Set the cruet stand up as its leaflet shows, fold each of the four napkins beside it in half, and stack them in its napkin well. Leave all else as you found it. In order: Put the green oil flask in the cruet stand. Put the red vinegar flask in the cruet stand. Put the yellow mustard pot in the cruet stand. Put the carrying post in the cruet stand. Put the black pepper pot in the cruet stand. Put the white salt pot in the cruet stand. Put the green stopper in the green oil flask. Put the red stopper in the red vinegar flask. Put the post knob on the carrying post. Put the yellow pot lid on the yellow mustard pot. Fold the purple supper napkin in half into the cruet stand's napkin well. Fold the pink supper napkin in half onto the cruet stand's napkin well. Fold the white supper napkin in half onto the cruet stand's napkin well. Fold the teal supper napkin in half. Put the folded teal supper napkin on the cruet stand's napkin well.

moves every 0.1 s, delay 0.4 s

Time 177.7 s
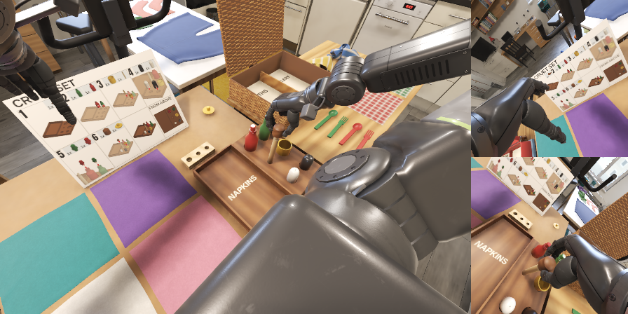C553 R536605356500600500426500567025t515526624i524567625m506567625r490543556l478542551e601508303 L416566333500600499572500430096t515512623i521394624m504394625r487393622l472396602e402556253 E454552

R499504499i498492498m500492498
R499499499t502516496
Rt502517496
hold
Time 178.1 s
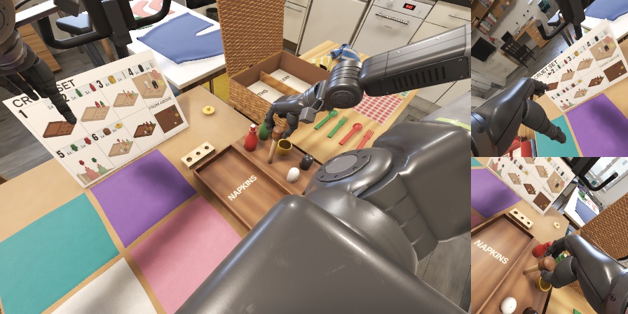C553 R536607356500600500426500567025t515526624i524567625m506567625r490543556l478542551e602509304 L416566333500600499572500430096t515512623i521394624m504394625r487393622l472396602e402556253 E454552

hold
hold
hold
Rt501517495i499491498
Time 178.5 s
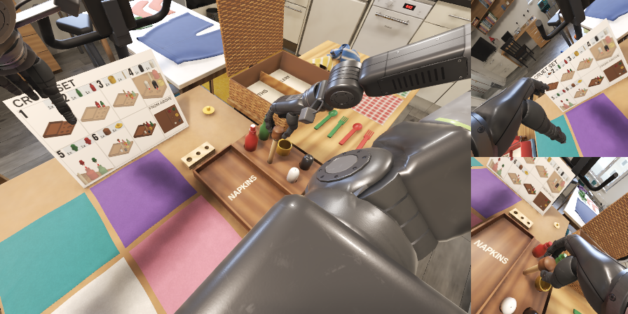C553 R536607356500600500426500567026t515526624i524567625m506567626r490543556l478542551e602510304 L416566333500600499572500430096t515512623i521394624m504394625r487393622l472396602e403556253 E454552

Rt502527491i498486496m500487495r500499501
Rt503533487i498483494m500484493
R500501499
R500503499r500501499
R499504499i497483495
R500506499t503531488i497484495m500485494
R500507499t503529489i497485496
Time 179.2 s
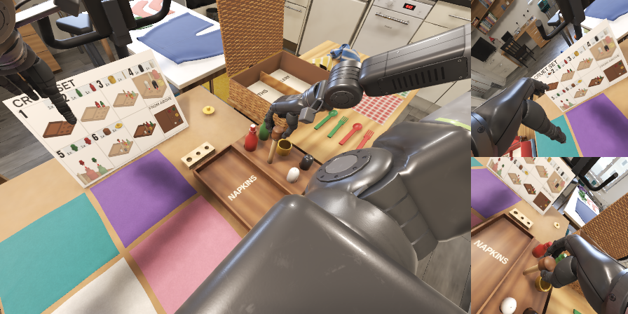C553 R535607356500600500426500567025t515527624i524567625m506567626r490543556l478542551e602510304 L416566333500600499572500430096t515512623i521394624m504394625r487393622l472396602e402556253 E454552

R500507499t502528490i498485496m500486495
R500507499t502527491i498486496m500487495
R500507499t502526491
R500506499t502524492i497487496m499488495
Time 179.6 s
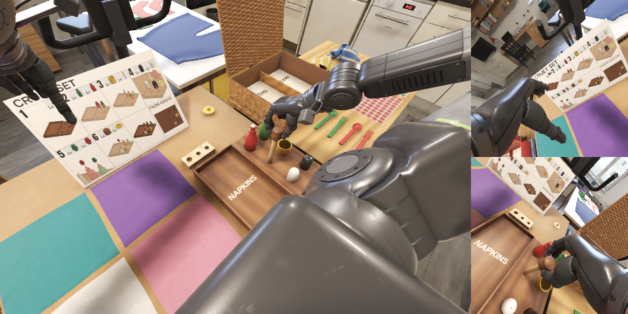C553 R535608356500600501425500567024t515527624i524567625m506567625r490543556l478542551e603511304 L416566333500600500572500430096t515512623i521394624m504394625r487393622l472396602e403556254 E454552

R500506499m499488496
Rt502523493i498488497
Rt503525492i498487497
hold
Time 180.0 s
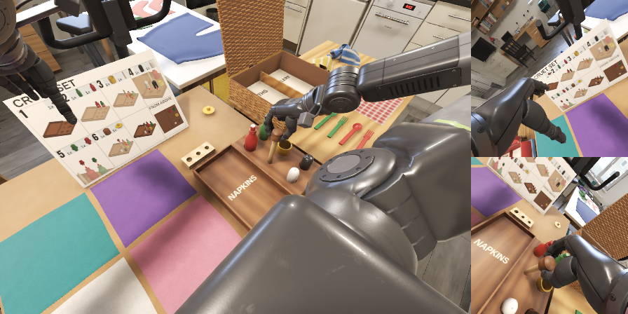C553 R535609356500600501426499567025t515527624i524567625m507567625r490543556l478542551e604513305 L416566333500600499572500430096t515512623i521394624m504394625r487393622l472396602e403556254 E454552

hold
R501504499
R501505500
R502506500
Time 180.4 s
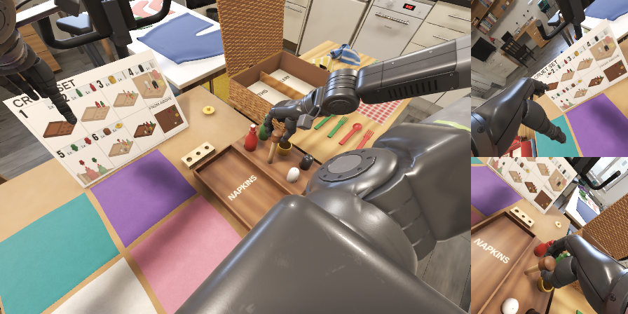C553 R535610356500600501425500567025t515527624i524567625m506567625r490543556l478542551e605515305 L416566333500600500572500430096t515512623i521394624m504394625r487393622l472396602e403556254 E454552

R502506500
R502507500
R501508500
R501507500t503526491i498486495m500487495
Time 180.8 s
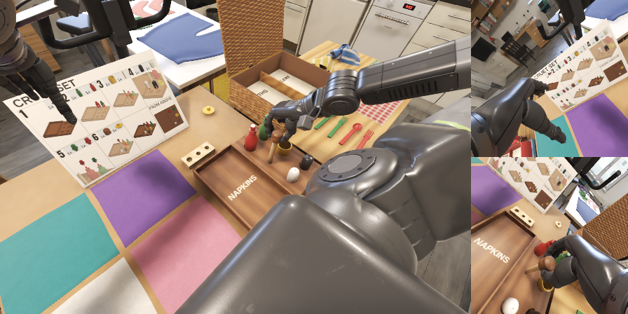C553 R536611356500600501425499567025t515527624i524567626m506567625r490543556l478542551e605515305 L416566333500600500572500430096t515512623i521394624m504394625r487393622l472396602e403556254 E454552

hold
hold
Rt503529489i498484495m500486495
Rt503532488i497483495m500485495
